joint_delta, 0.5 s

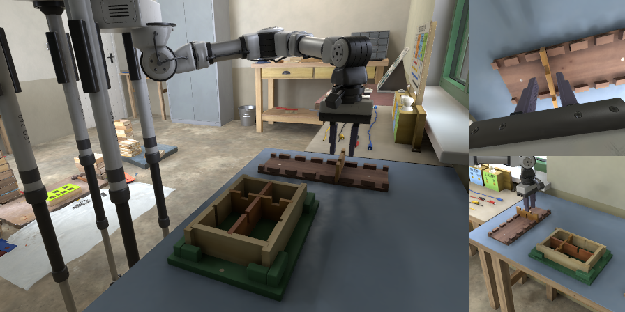R joints -19 97 95 91 83 85 42, 738 -243 76, 0 0 -100, -92 39 0, 32. Torso joints 586. Base. Camera 520 -923 320, -6 94 -35, 100 5 -4

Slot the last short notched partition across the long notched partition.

R499474528510532468490500
